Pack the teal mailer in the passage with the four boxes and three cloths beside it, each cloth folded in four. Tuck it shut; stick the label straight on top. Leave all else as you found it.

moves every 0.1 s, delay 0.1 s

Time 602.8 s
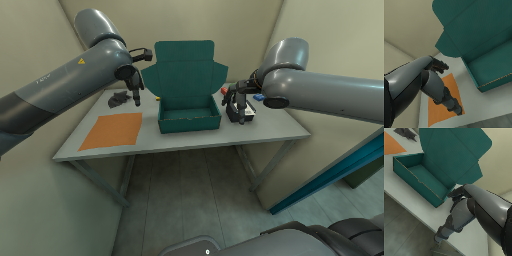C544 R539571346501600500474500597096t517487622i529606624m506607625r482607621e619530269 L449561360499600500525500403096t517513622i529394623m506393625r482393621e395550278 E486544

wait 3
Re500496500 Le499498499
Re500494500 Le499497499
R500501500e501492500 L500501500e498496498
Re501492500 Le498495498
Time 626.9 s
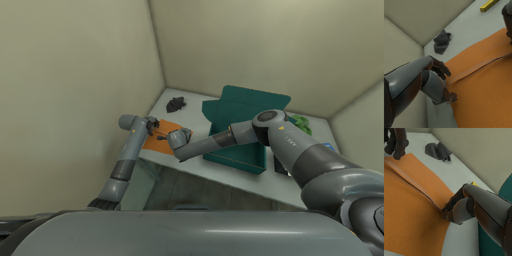C555 R487667346500600500529500596000t517538624i524550625m506549625r487548621e561579308 L442663362500600499472499404048t517486623i526421624m506421624r485421621e431621252 E500554

L500508501
L500510501
L500509500
L500507500
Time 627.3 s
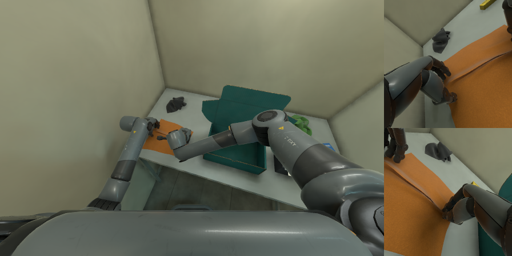C555 R487667346500600500529500596000t517538624i524550625m506549625r487548621e561579308 L442666362500600499472499404048t517486623i526421624m506421624r485421621e431621252 E500554

L500505500
L500503501
L500503500
L500503500
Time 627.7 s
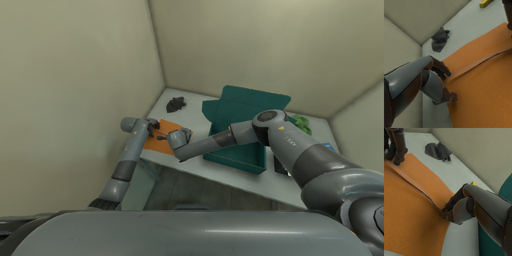C555 R487667347500600500529500596000t517538624i524550625m506549625r487548621e561579308 L442668363500600499472499404048t517486623i526421624m506421624r485421621e431621252 E500554

L500503500499500500500
hold
Lm500500501
hold
hold
Lm500499501
hold
L499504499
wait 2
Lt500495500i500505500m500504500r500505500
Lm500505500
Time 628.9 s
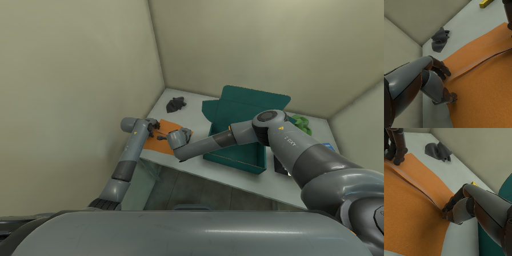C555 R487667347500600500529500596000t517538624i524550625m506549625r487548621e561579308 L442668363500600499472499404048t517486623i526421624m506421624r485421621e431621252 E500554

Lt500495500r500505500
L500504500t500495500i500504500m500504500r500505500
Li500504500m500504500r500505500
Lt500496500i500504500m500504500r500505500
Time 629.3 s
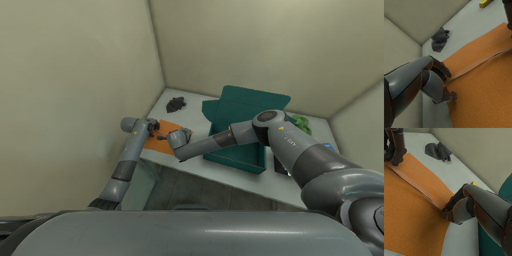C555 R487667347500600500529500596000t517538624i524550625m506549625r487548621e561579308 L442668363500600499472499404040t517482624i526426624m506426624r485427621e431621253 E500554

Lt500495500i500504500m500504500r500506500
Lt500495500i500504501m500504501r500506500
Lt500494500i500504501m500504501r500506500
Lt500494500i500505500m500504500r501506500
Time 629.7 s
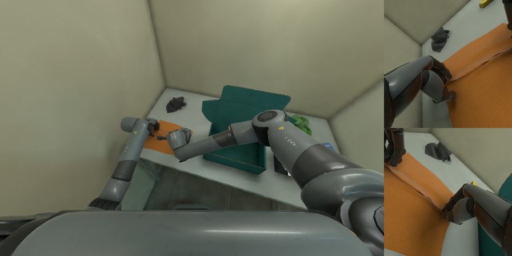C554 R487667347500600500529500596000t517538624i524550625m506549625r487548621e561579308 L442668363500600499472499404032t516480624i526430625m506431624r486434621e431621253 E500554

Lt500494500i499507500m500505500r501506500
Lt500494500i499507500m500505500r501506500
Lt500494500i499506500m500505500r501506500
Lt500494500i499507500m500505500r501506500
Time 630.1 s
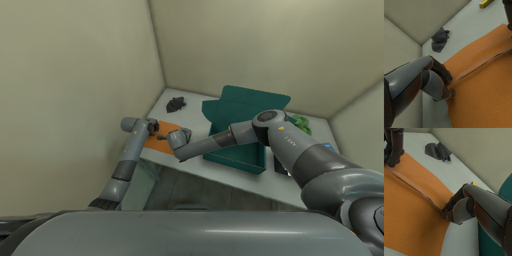C554 R487667347500600500529500596000t517538624i524550625m506549625r487548621e561579308 L442668363500600499472499404020t516473624i525437625m506437625r486441621e431621253 E500554

Lt500494500i499507500m500505500r501506500
Lt500493499i499507499m500505500r501506499
Lt501493499i499507499m500505500r501506499
Lt501493499i499506499m500505500
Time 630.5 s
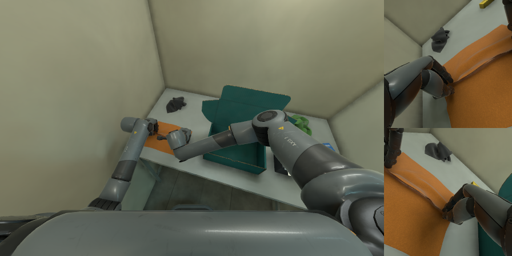C555 R487667347500600500529500596000t517538624i524550625m506549625r487548621e561579308 L442668363500600499472499404007t516468624i524445625m506443625r487449621e431621253 E500554

Lm500505500r500502500
Lt500494500i500504499m500505500
Lt500493500m500505500
Lt501491497i500505498m500502499
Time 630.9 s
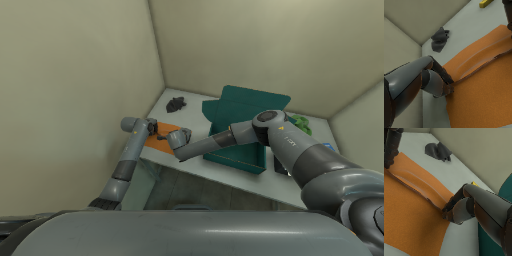C554 R487667347500600500529500596000t517538624i524550625m506549625r487548621e561579308 L442668363500600499472499404000t517465624i524449625m506449625r487452621e431621253 E500554

Lt503476491i499514495m500506497
Lt505464483i498521490m500510494
Lt505462481i498523489m500511494
hold
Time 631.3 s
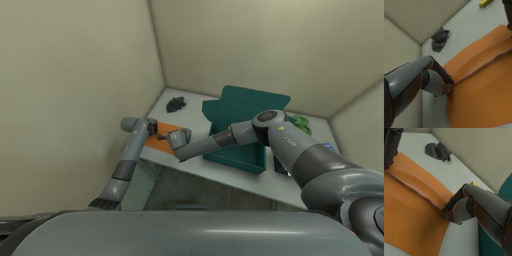C554 R487667347500600500529500596000t517538624i524550625m506549625r487548621e561580308 L442668363500600498472498404000t517463624i524449625m506451624r487452621e431621253 E500554

hold
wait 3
R501498501 L499498500
R501492501 L499493500
R500488502 L499488501
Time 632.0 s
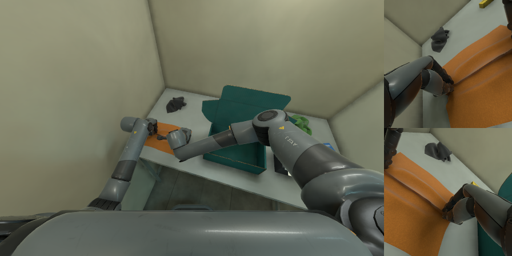C555 R487666346500600500529500596000t517538624i524550625m506549625r487548621e561579308 L442667362500600498472498404000t516463624i524450625m506451624r487452621e431621252 E500554

R500485501 L500484500
R501481501 L500480499
R501477501e506486505 L500476500
R501476501e506485505 L500475500
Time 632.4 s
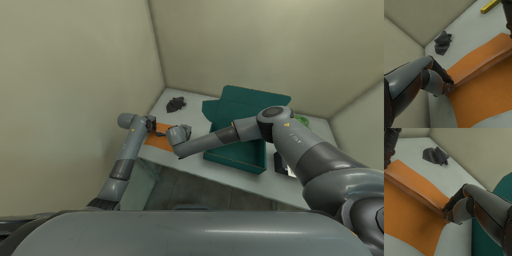C555 R488659347500600500529500596000t517538624i524550625m506549625r487548621e563576309 L442660362500600498472498404000t516463624i524450625m506451624r487452621e431620253 E500554

R501476502e506486504 L500476500
R500475502 L500475501501500500500
R501475502 L499475501
R501476501 L499475500
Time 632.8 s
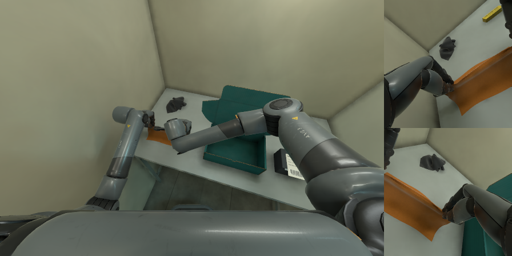C555 R488648348500600500529500596000t517539624i524550625m506549625r487548621e566571311 L442649362500600499472499404000t517463624i524450625m506451624r487452621e430620254 E500554

R501475501 L499475500
R501475501e505486503 L500475500500501500500e501499507
R501477501e504486503 L500477500
R501486501 L500486500500500500500
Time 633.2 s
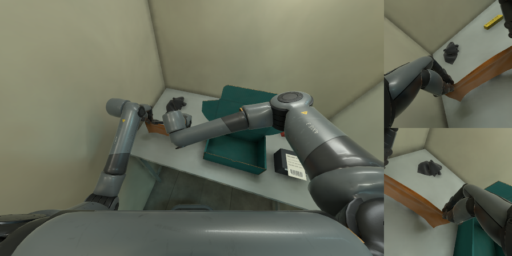C555 R488637348500600500529500596000t517539624i524550625m506549625r487548621e568566312 L442638362500600500471500404000t517463624i524450625m506451624r487452621e429619256 E500554

R500495500 L499495500
hold
hold
hold
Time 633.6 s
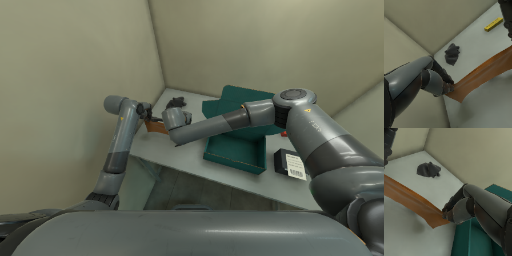C555 R488635348500600500529500596000t517539624i524550625m506549625r487548621e569564312 L441636363500600500472500404000t517463624i524450625m506451624r487452621e429619257 E500554

hold
hold
hold
hold
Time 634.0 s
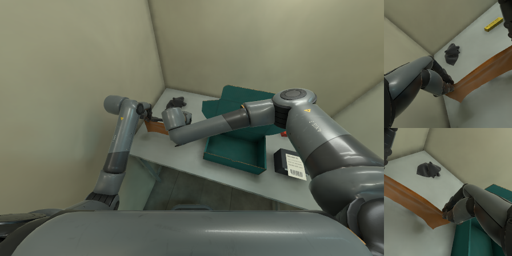C555 R488635348500600500529500596000t517539624i524550625m506549625r487548621e569564312 L441636363500600500472500404000t517463624i524450625m506451624r487452621e429619258 E500554

hold
hold
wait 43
R500505498 L499505498
R499510496 L498510495
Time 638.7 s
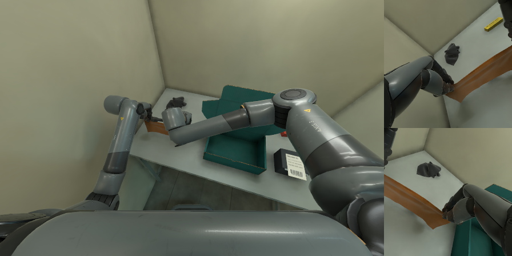C555 R488635348500600500529500596000t517539624i524550625m506549625r487548621e569564312 L441636363500600500472500404000t517463624i524450625m506451624r487452621e429619257 E500554

R499513495 L498513494
R499513494 L498513494
R498513491 L497513492
R497513489 L496512489
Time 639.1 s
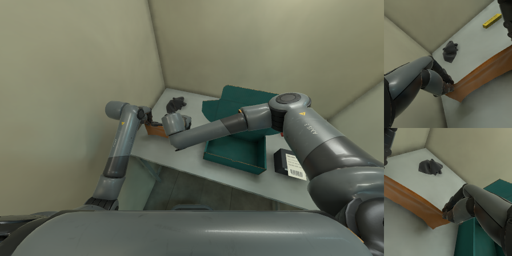C555 R487640346500600500529500596000t517539624i524550625m506549625r487548621e568567312 L441642360500600500472500404000t517463624i524450625m506451624r487452621e429620254 E500554

R497513487 L496512487
R497513487 L496512487
R497513487 L496512487
R496512487e495505499 L496512488
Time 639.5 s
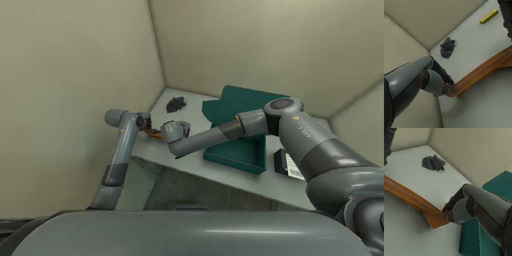C555 R486646341500600500529500596000t517539624i524550625m506549625r487548621e566570311 L439647355500600500472500404000t517463624i524450625m506451624r487452621e429621247 E500554

R496512487e494505499 L496513488
R497512488 L496513487
R497513487 L496512487
R496513487 L496512487
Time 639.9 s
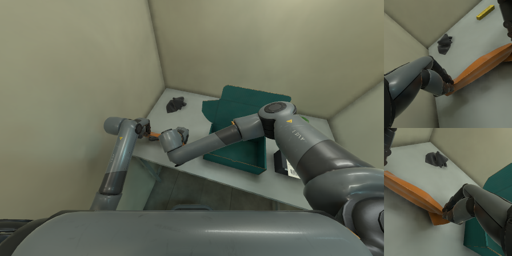C555 R484651335500600500529500596000t517539624i524550625m506549625r487548621e564573310 L438653349500600500472500404000t517463624i524450625m506451624r487452621e429621241 E500554

R496513487 L496512488
R497512487 L496513488
R497512488 L496513488
R497513487 L496513487
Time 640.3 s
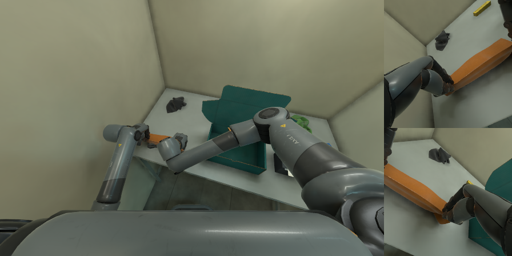C555 R483657330500600500529500596000t517539624i524550625m506549625r487548621e561577308 L436658344500600500472500404000t517463624i524450625m506451624r487452621e429622235 E500554

R497513487 L496512487
R496512487e493505498 L495512487
R496512487 L495512488
R497511489 L496511489
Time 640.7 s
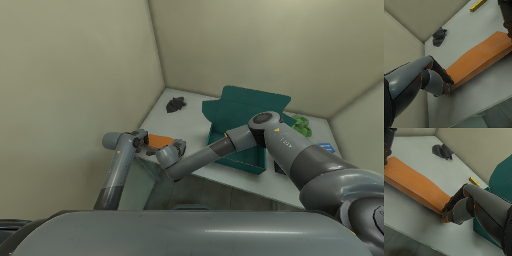C555 R481662324500600500529500596000t517539624i524550625m506549625r487548621e558581307 L434663338500600500471500404000t517463624i524450625m506451624r487452621e429621228 E500554

R498508493 L498508492
R500503497
L500500500
hold
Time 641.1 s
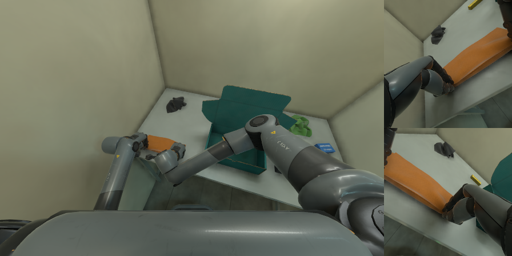C555 R480665322500600500529500596000t517539624i524550625m506549625r487548621e557583306 L433666336500600500471500404000t517463624i524450625m506451624r487452621e430621225 E500554

hold
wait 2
R500500499t504532484i498481491m500490494r500501500 L499500499t505465483i498520490m500508495r500499500
R500500498t502521492i499489495m500496497r500503500 L499500498t503477491i499511495m500503497r500497500
R500500498t501502498i501506500m500507499r499508500 L499500498t501496498i500496499m500492500r499489501
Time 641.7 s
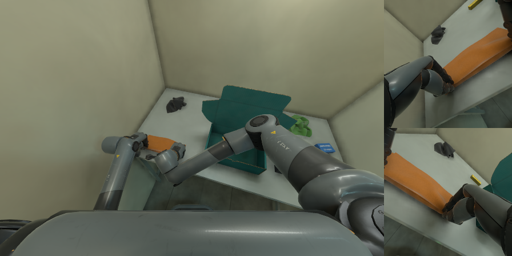C555 R480665322500600500529500596000t517538624i524550625m506549625r487548621e557583306 L433666335500600500471500404000t517463624i524450625m506451624r487452621e429621225 E500554

R500499497t500501500i500503500m500504500r500505500 L499500498t500497499i500497499m500495500r499494500
R500499497t500495500i501508500m500510500r499508500 L499499498t500504500i501491500m500490501r499492500
R499500498t500496501i500504499m500505500r500504500 L500499498t500503500i500495499m500496500r500498500
R499500498t500492500i501508499m500508500r499508500 L500500497t500509500i501491499m500492500r499493500
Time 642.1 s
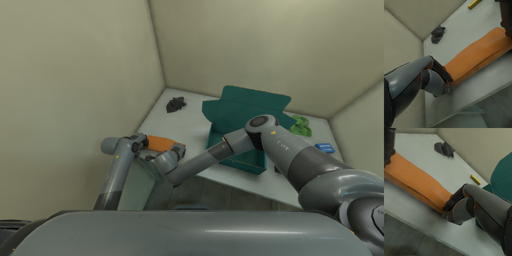C555 R480665321500600500529500596000t517538623i524555625m506555625r487555621e557583306 L433666335500600500471500404001t517462623i524444625m506444624r487444621e429621224 E500554

R499500497t500498500i500502500m500501500r500502500 L500500497t500503500i500498500m500498500r500497500
R499499497t500494500i501506500m500506500r499507500 L499500498t500507500i501494501m500494500r499493500
R499499498t500491500i501509500m500509500r499509500 L499500498t500509500i501492501m500491500r499490500
Rt500491500r499509500
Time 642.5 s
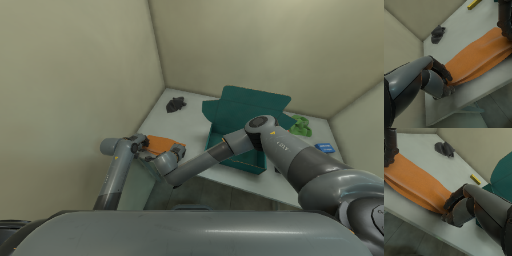C555 R480665320500600500529500596012t517533624i525561625m506561625r486561621e556584306 L433666334500600500471500404014t517468624i525437624m506438624r486438621e429620223 E500554

hold
hold
R500499500t500498500m500501500r500502500 L500498500t500502500i500499500m500499500r500499500
R500494499t500497500i500502500m500503500r500503500 L500493499t500502500i500498500m500498500r500498500
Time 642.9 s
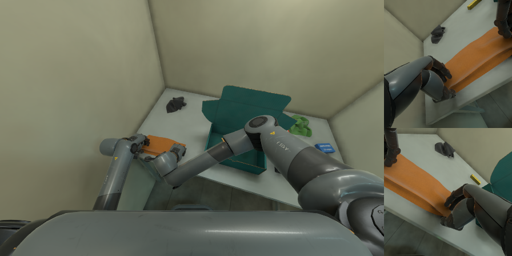C555 R480665319500600500529500596029t517524624i526570624m506570625r485570621e556584305 L433666333500600500471500404030t517476623i526430625m506430624r485429621e429620223 E500554

R500487499m500502500r500502500 L500487499t500502500i500498500m500498500
R500484499t500496500i500504500m500504500r500504500 L500485499t500504500i500496500m500496500r500496500
R500484499t500498500i500502500m500502500r500502500 L500484499t500503500i500498500m500498500r500498500
R500484500t500495500i500505500m500505500r500505500e502491504 L500484499t500505500i500496500m500495500r500496500
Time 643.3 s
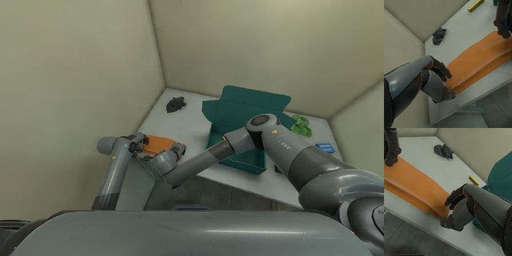C555 R480660319500600500529500596034t517521624i526572624m506572625r485573621e557582306 L433661333500600500471500404035t517479623i526428625m506427624r485427621e428620223 E500554

R499486500 L500485499i500497500m500497500
R499491499 L500491500
L500497500r500499500
hold
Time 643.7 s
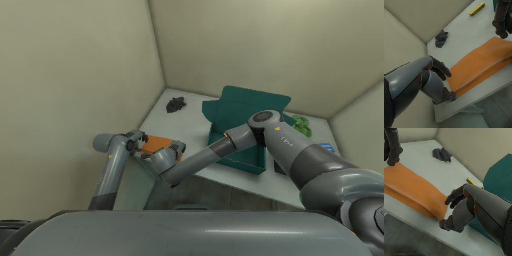C555 R479655319500600500529500596043t517517624i526577624m506577625r485577621e558580307 L432656333500600500471500404043t517483623i526424625m506423624r485423621e428620223 E500554

hold
R498500502500493500500t500501500i500499500m500499500r500499500 L497498497
R496499504500487500500 L494496495
R496499505500485500500 L493496494
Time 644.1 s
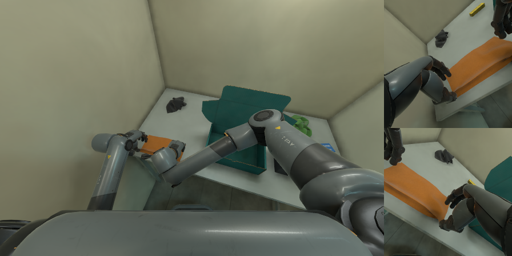C555 R479655319500600500522500597043t517517624i526577624m506577625r485577621e558579308 L431655332500600500472500404043t517483623i526423625m506423624r485423621e427620223 E500554

R495500505500485500500t500501500i500499500m500499500r500499500 L493496494
R495500505500485500500t500504499i500499500e504488505 L492496494
R495499506500485500500t500501500i500499500m500498500r500498500e504487505 L492496493
R495499505500485501500t500505500i500498500e505489504 L493495493
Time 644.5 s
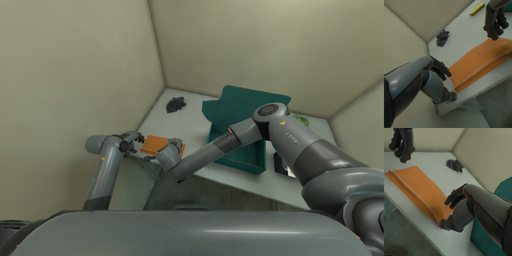C555 R477654322501600500500500600040t517519623i526576624m506576625r485576621e560575310 L428653329500600500471500404043t517483623i526423625m506423624r485423621e426619220 E500554

R495500505500485501500t500500501e506490503 L493495494
R495500505500485500500t500503500m500499500 L493496494
R496500505500485500500t500499500r500499500 L493496493
R495499505500486501500 L492496493
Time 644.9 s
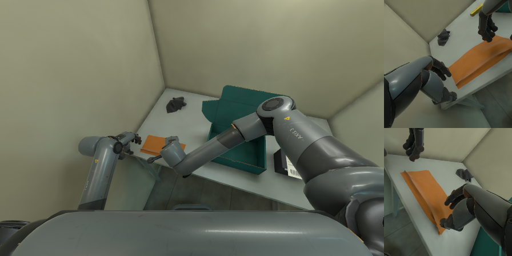C555 R474655324501600500477500597036t517521624i526574624m506574625r485575621e562570311 L425651326500600500472500404043t517483623i526423625m506423624r485423621e425618218 E500554

R495499505500486500500t500499500i500499500m500499500r500499500 L492496494
R495500505500485500500 L494496495
R495501506500485500500e502490503 L495497495e502500496
R493502506500485501500e500489503 L496498496
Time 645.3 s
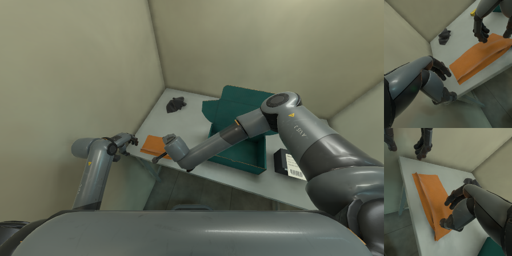C555 R472655326501600500457500590036t517520624i526573624m506573625r485574621e564567312 L422650324500600500471500404043t517483623i526423625m506423624r485423621e423617215 E500554

R492502506500485501500e499493502 L498499498
R492503507500486500500e499496501 L499499499
R491504507500486500500e496497501
R491504506500485500500e494494502
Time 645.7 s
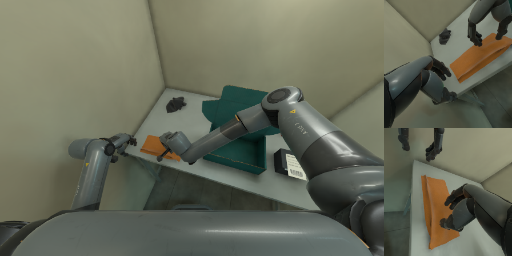C555 R469656329501600500438500578036t517520624i526573624m506573625r485574621e563563313 L421649323500600500472500404043t517483623i526423625m506423624r485423621e424617215 E500554

R491504507500485500500
R491504507500485501500
R491504507499485501500
R492504507500485500500
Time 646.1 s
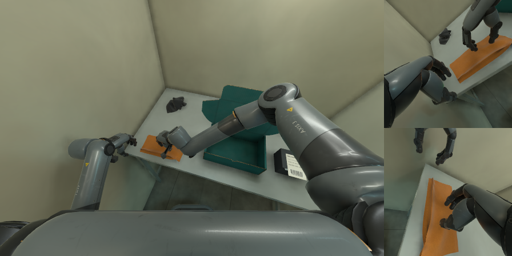C555 R465658331500600500422500562036t517520624i526573624m506573625r485574621e561561314 L421649323500600500472500404043t517483623i526423625m506423624r485423621e424617215 E500554

R491504507500486500500
R491504506500486500500
R491503507500485500500
R492504506500485501500
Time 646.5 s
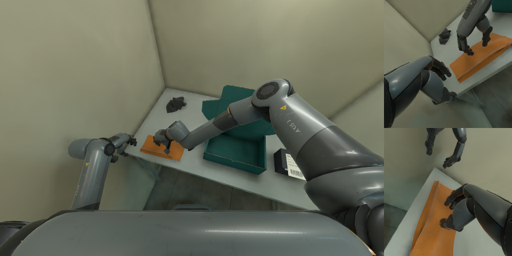C555 R461660334501600500410501544036t517520624i526573624m506573625r485574621e555559314 L421649323500600500472500404043t517483623i526423625m506423624r485423621e424617215 E500554

R493503506500486501500
R495502503500492500500
R497501502
R499501501500500500500 L500500500
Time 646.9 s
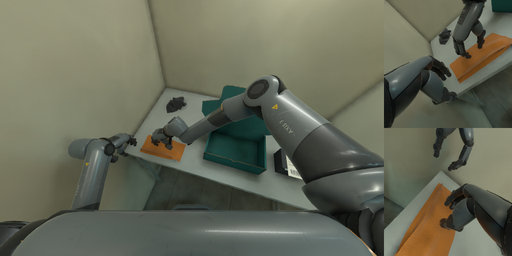C555 R458661336500600500404500529036t517520624i526573624m506573625r485574621e549556314 L421649323500600500472500404043t517483623i526423625m506423624r485423621e424617215 E500554

R500500500
hold
hold
R501505499
R501510498
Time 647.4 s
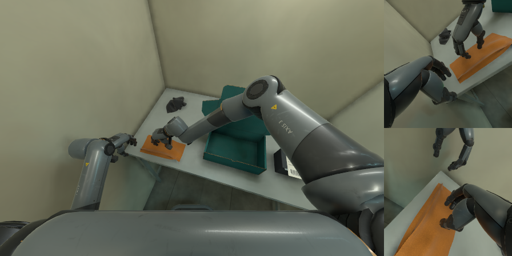C555 R458661337500600500404500529036t517520624i526573624m506573625r485574621e549557314 L421649323500600500472500404043t517483623i526423625m506423624r485423621e424617215 E500554

R501512497
R501510498
R501508498
R501505500
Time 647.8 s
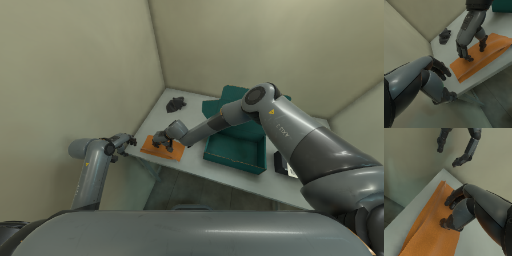C555 R459666336500600500404500529036t517520624i526573624m506573625r485574621e549561313 L421649323500600500472500404043t517483623i526423625m506423624r485423621e424617215 E500554

R500504500
R500504500
hold
hold
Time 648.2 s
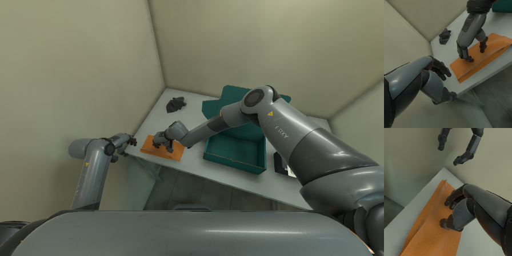C555 R458667336500600500404500529036t517520624i526573624m506573625r485574621e549563313 L421649323500600500472500404043t517483623i526423625m506423624r485423621e424617215 E500554

hold
R500503500
R501504500
Rt501501500
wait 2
Rt500505500i500496500m500495500r501494500
hold
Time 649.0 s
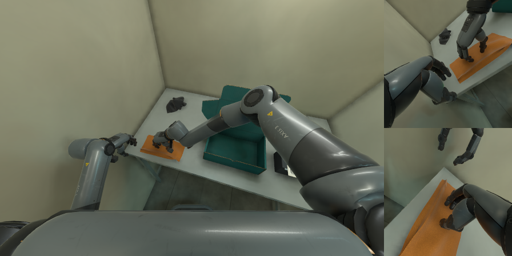C555 R458667336500600500404500529036t517520623i526573624m506573624r485574621e549563313 L421649323500600500472500404043t517483623i526423625m506423624r485423621e424617215 E500554

Rm500495500r501494500
Rt500505500i500496500m500495500r501494500
Rm500495500r501494500
Rt500505500i500496500m500495500r501494500
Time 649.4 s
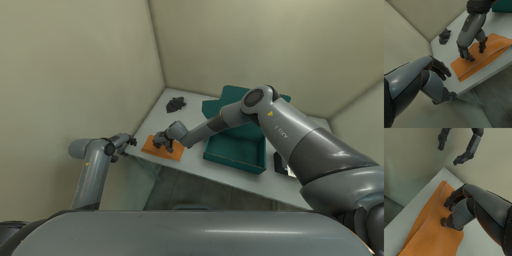C555 R459667336500600500404500529027t516524624i525568624m506566625r486565621e549563313 L421649323500600500472500404043t517483623i526423625m506423624r485423621e424617215 E500554

Rt500505500i500496500m500495500r501494500
Rt501506500i500496500m500495500r501494500
Rt501506500i500496500m500495500r501494499
Rt501506500i500496500m500495500r501494499
